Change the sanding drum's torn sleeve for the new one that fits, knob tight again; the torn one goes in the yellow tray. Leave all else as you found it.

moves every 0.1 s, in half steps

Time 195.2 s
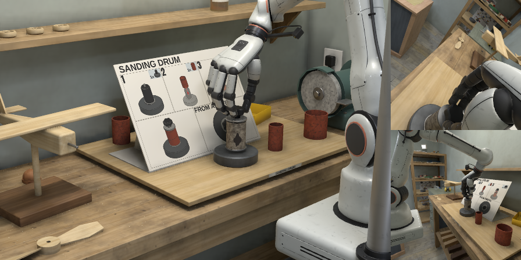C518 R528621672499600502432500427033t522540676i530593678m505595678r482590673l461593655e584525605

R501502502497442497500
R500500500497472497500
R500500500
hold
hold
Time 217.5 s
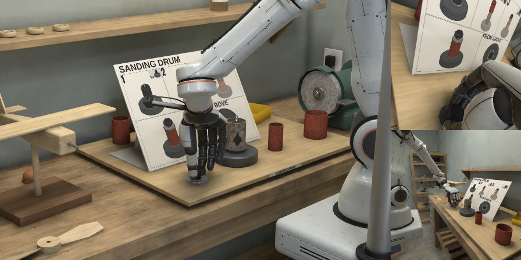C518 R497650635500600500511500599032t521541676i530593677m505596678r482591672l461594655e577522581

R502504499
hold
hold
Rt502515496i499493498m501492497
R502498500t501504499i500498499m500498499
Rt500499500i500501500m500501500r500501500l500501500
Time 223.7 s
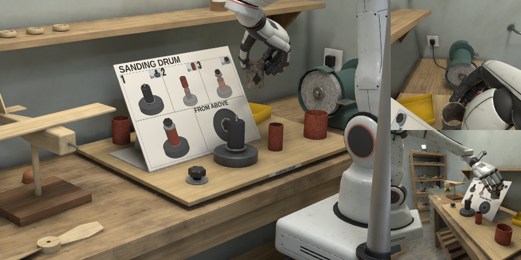C518 R543599719478584550589497545044t521532676i530597678m506598678r482591673l461594655e586521589

R539524590500490494500
R531532590500490498500
R519542587503492505500
R507548586504492507500
R494554581506490510500
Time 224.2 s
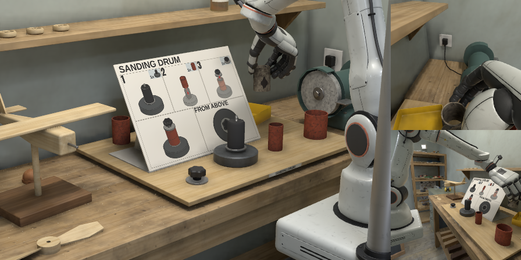C518 R550608744474585546585497553044t521532676i530597678m506598678r482591673l461594655e582526606

R479556573506486510500
R466558561506480508500
R461554550507478506500
R465540532507482504500
R475524518505488503500
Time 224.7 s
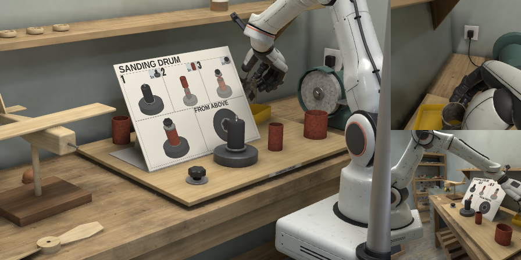C518 R542624762461582542574500568044t521532676i530597678m506598678r482591673l461594655e578534620

R485510509
R496502501502498500500
hold
hold
hold
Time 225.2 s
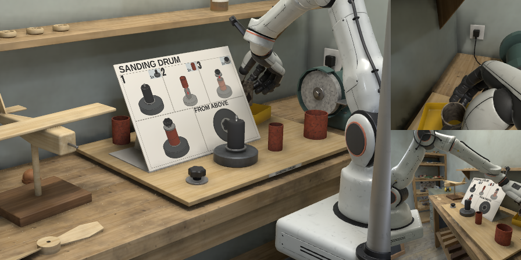C518 R540625764459581542572500570044t521532676i530597678m506598678r482591673l461594655e578534622

hold
hold
R499498496
hold
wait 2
R501518496
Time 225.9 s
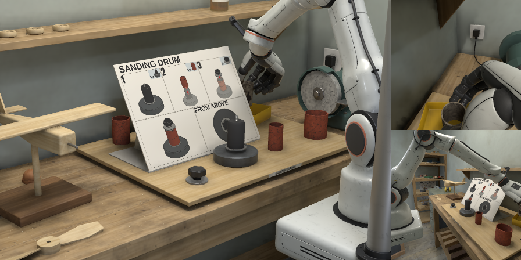C518 R540625763459581542572500570044t521532676i530597678m506598678r482591673l461594655e578534622

R500540494
R500552494t500524495m500490497
R501548496
R501538496
R501524496
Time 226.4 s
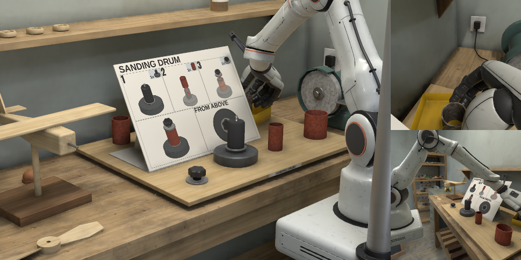C518 R539637763459581542571500570044t521532676i530597678m505598678r482591673l461594655e576537625

R501512496
Rt501523495i500487497
hold
hold
R502500499t500511498i499494499m500495499
R502496499t499500500i499500500m500499500
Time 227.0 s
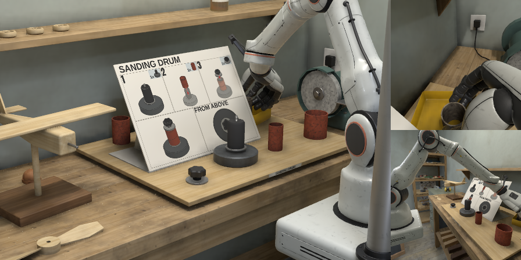C518 R539639763459581543572500570044t521531677i530597678m505598678r482591673l461594655e576538626

Rt500499500i500501500m500501500r500501500l500501500
Rt500499500i500502500m500502500r500502500l500502500
R500498498t500499500i500502500m500502500r500503500l500503500
Rt500498500i500502500m500503500r500504500l500504500
Rt500493500i500509500m500509500r500513500l500512500
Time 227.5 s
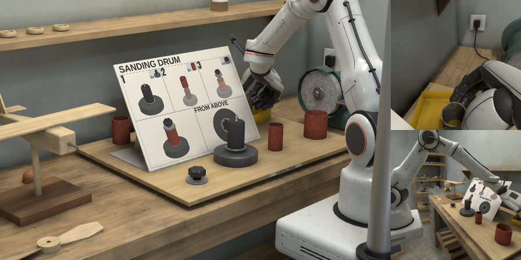C518 R539639763459581542572500570052t520527677i530600679m505602679r482595673l461598655e576538626

R500492498t501492500i500511500m500510500r500517500l500517500
R503472497t501496500
R506448493
R511422490500500498500t500501500m500500499
R516406487501502494500t500501500i500500499
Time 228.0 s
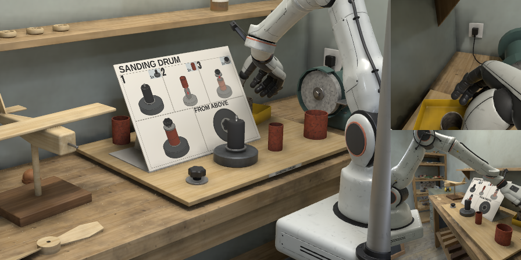C518 R541626762460581543572499569067t521522677i530611679m505610678r482611673l461614655e578534621

R519398488505504489500
R519400488508504485500
R516396486508504485500
R511396480507504487500
R500396475507504489500
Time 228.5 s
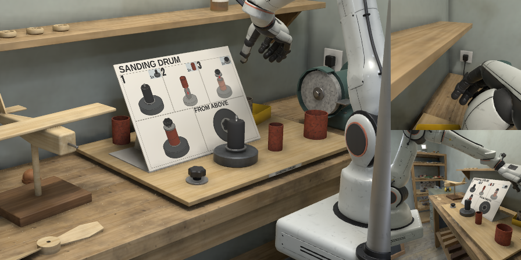C518 R546598758472582550574485565066t521523677i530610678m505610678r482611673l461614655e581528609

R489400468508504492500
R476404463507504496500
R465408458506504500500
R454418455506502501500
R444426453507498504500
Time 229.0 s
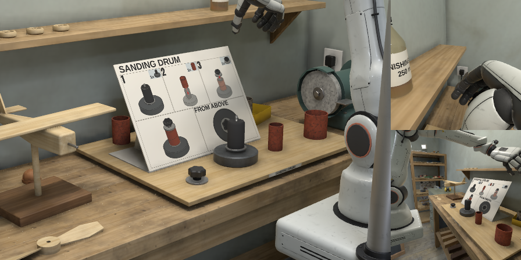C518 R537573747475578557576479562066t521523677i530610678m505610678r482611673l461614655e582524599

R438434451505494503500
R433438448505492503500
R427446446504492501500
R423452445504488501500
R421460445502486499500
